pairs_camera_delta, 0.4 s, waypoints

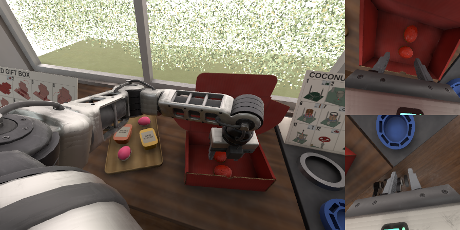R 397 274 243, 11 66 74, 75 43 -50, 31. L 160 129 480, 2 64 77, 100 3 -6, 66. Base. Head 42 40. Camera 513, 0 -76 -65

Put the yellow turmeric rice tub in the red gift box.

R: position x=+0 y=+0 z=+0 | L: position x=-92 y=-8 z=-19 rotation rx=-0.4 ry=-5.0 rz=-3.6 grip=+10 | base forward=+0 left=+0 turn_left=+0.0
